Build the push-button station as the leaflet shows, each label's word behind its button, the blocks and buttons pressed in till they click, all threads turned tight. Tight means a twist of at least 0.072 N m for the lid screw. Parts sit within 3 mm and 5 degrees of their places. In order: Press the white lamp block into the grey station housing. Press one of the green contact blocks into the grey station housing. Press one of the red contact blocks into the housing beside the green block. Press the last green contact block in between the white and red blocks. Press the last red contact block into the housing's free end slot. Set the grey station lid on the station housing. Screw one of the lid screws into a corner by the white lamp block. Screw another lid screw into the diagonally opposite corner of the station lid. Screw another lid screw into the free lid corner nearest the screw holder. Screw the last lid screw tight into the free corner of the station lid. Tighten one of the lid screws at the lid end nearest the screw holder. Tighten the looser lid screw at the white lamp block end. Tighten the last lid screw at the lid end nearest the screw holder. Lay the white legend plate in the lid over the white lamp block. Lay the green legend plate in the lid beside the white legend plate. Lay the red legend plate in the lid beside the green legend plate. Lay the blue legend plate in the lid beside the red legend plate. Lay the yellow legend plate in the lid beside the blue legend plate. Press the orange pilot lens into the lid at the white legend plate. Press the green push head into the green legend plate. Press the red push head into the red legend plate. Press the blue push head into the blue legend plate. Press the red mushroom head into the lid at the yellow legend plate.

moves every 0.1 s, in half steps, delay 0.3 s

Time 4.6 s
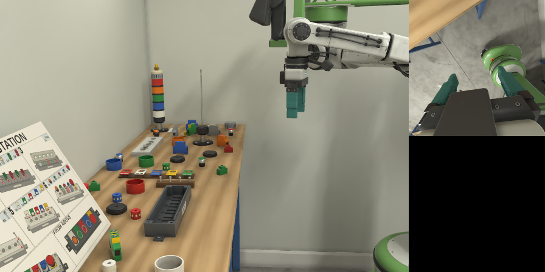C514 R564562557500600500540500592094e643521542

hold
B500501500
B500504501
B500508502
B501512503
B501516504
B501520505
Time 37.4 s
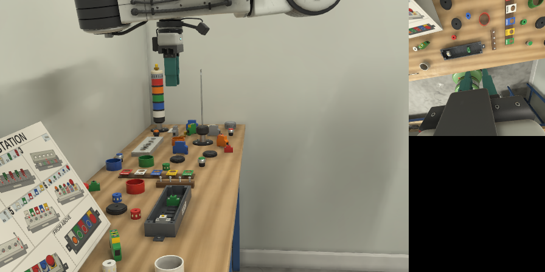C514 R478535537500600500512500599026e455488461

B499450501
B499447500
B499444500
B498442500
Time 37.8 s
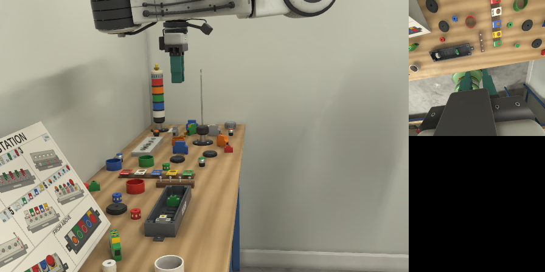C514 R481535557500600500511500599026e457488482

B498441501
B499440501
B499439500
B499438500
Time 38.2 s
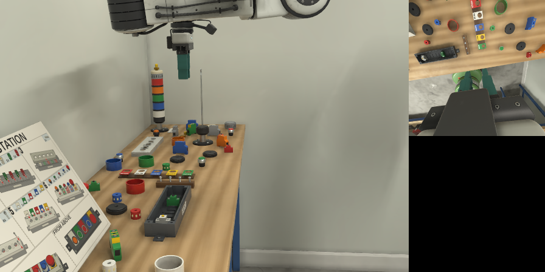C514 R485535582500600500511500599026e461488507

B499438501
B499439501
B499440500
B499441500
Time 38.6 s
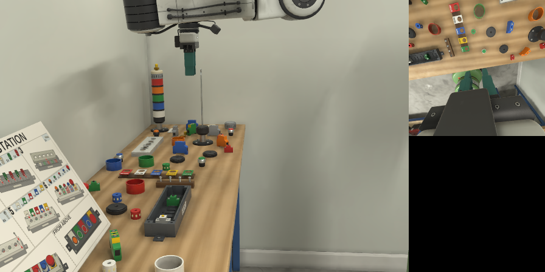C514 R488535609500600500511500599026e465488535

B499443501
B499446501
B499448500
B499451500
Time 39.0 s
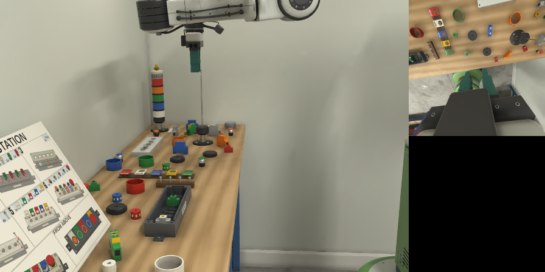C514 R492535639500600500511500599026e469488561

B499454501
B499458501
B499462500
B499467500
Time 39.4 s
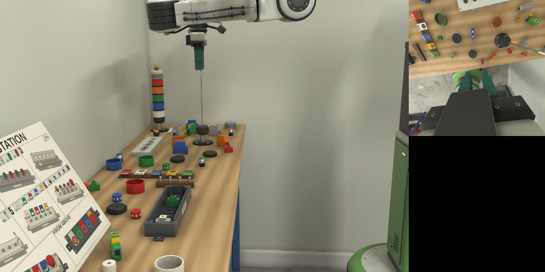C514 R495535658500600500511500599026e472488583

B499471500
B500476500
B500481500
B500486500
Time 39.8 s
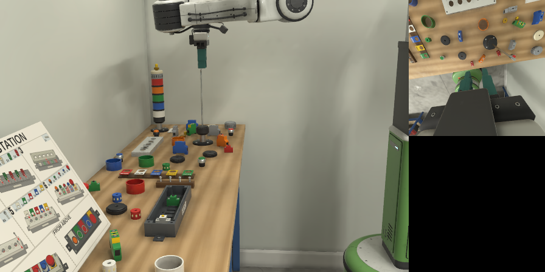C514 R497535674500600500511500599026e474488598

B500491500
B500495500
hold
hold
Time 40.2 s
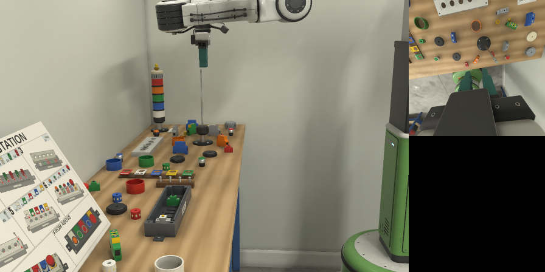C514 R498535683500600500511500599026e475488604

hold
R508516492500500500503
R516536484
R521554474500498500500
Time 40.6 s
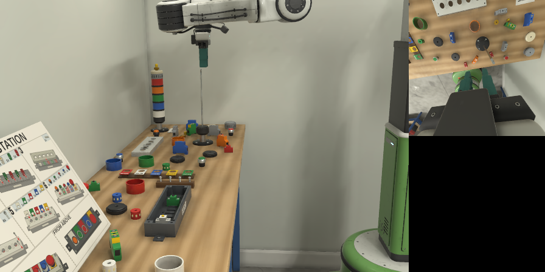C514 R498535683500600500511500599026e475488605

R527568467
R535582461500498500500e511550468
R539592455500496500500e513550460
R541596453500496500500
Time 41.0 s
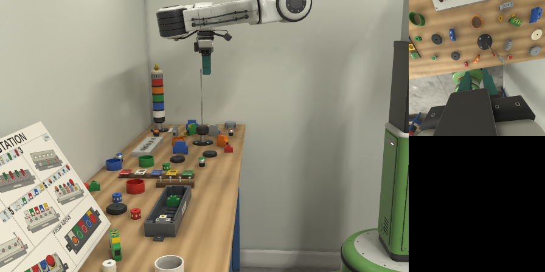C514 R502546678500600500510500600029e476496600

R541598453500496500500
R539598455500496500500
R537598455500496500500e527554461
R535592459500496498500e525544465
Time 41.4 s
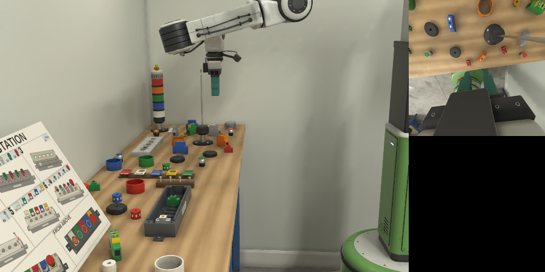C514 R511567668499600500507500600029e480508591

R529584467
R521570476500498500500
R516558482
R510542490
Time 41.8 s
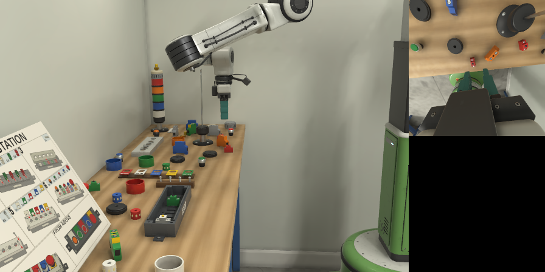C514 R518588659500600500505500600029e485519584

R504528496
R500514498
hold
hold
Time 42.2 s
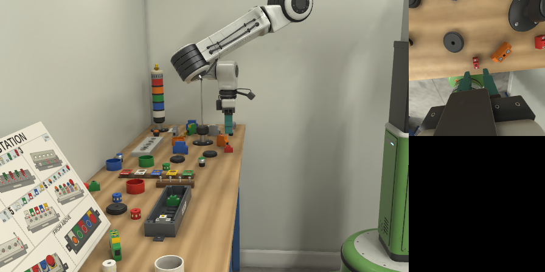C514 R520598656500600500504500600029e489524581

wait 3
R500524500500502500500e502504504
R500548500500504500500e506512506
R498556498500504500500
R498550498500504500500
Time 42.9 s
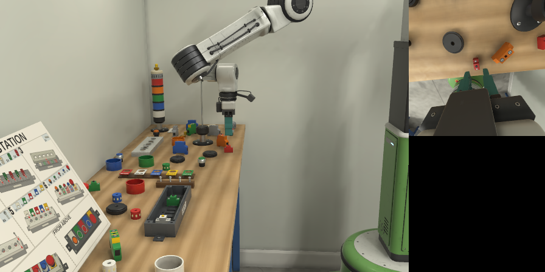C514 R520599656500600500504500600029e489525581

R498538500
R500524500
R502516500
R500510500
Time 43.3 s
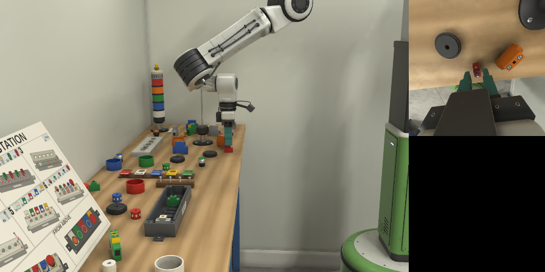C514 R520611656500600500507500600029e491529582

hold
R500500500
R500500500500500500471
hold
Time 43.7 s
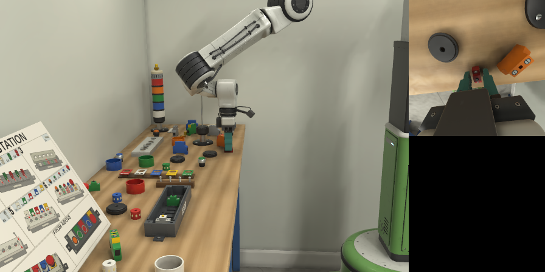C514 R520614656500600500507500600029e492530582

hold
hold
hold
hold
hold
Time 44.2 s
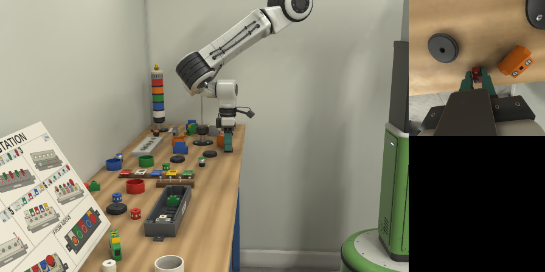C514 R520614656500600500507500600016e492530582

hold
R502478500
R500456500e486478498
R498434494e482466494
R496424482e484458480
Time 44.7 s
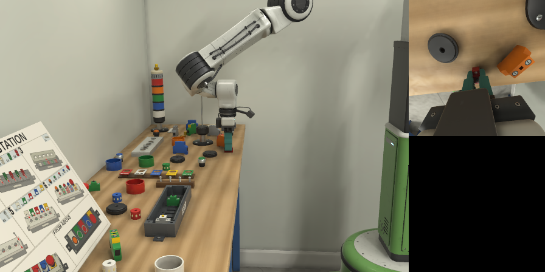C514 R520612656500600500507500600015e491530582

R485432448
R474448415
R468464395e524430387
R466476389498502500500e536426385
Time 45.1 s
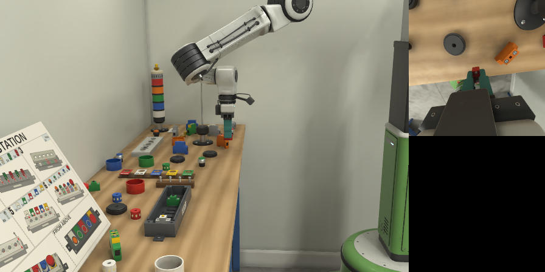C514 R518598651500600500507500600016e488521576

R466484387e548424387
R468488385e558422395
R468490385
R466492387500502500500e596456400
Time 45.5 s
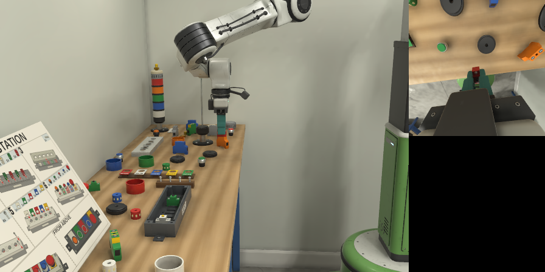C514 R511591627500600500508500600015e496505551

R466494387e630498399
R466496385e640514413
R466498385e631514435
R466500385498502500500e617516453
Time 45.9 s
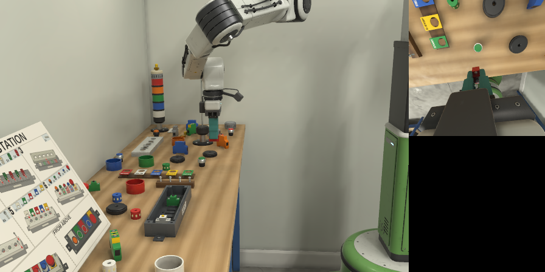C514 R503590599500600500509500600015e517496529

R466500385e593502468
R466500387500502500500e564480479
R466502385e546472485
R466504385
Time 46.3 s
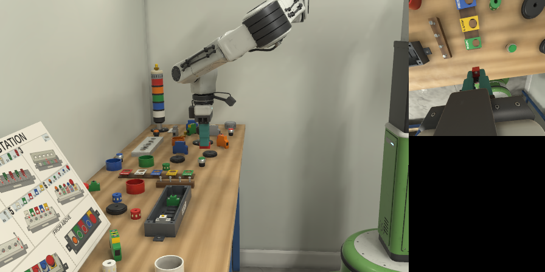C514 R496590577500600500510500600015e542498518

R466504387
R466504387500502502500
R466506385e512498498
R466510385498502500500
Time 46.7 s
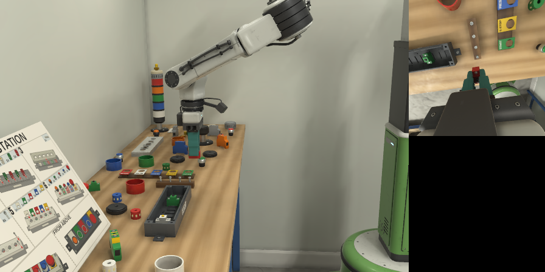C514 R488590552500600500510500599015e551494515

R466514387
R466520391
R470532403
R476542420e474536513
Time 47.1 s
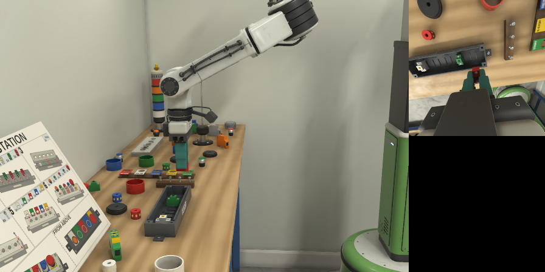C514 R480593527501600500511500599015e552495515

R487552454e476536513
R494558484e482540514
R498550500e488532512
R500532502e494520508
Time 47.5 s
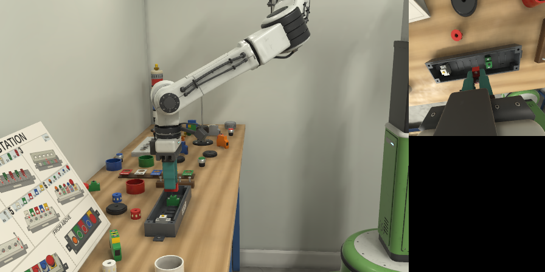C514 R475603510500600500511500599015e547503517

R502516502e500512504
R500504502e496500500
Re498498500
hold
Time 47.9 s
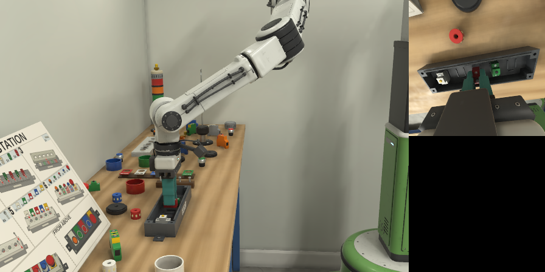C514 R475609510500600500511500599015e546509519

hold
hold
R500508500
R498514500
R498514502
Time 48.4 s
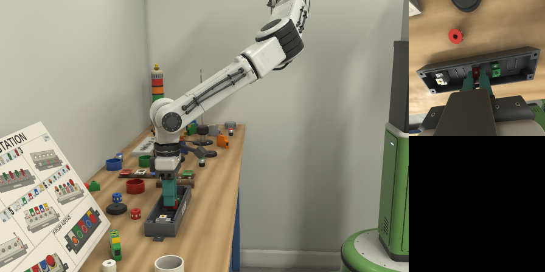C514 R475609510500600500511500599015e545509519

R498508500
R500506500
hold
hold
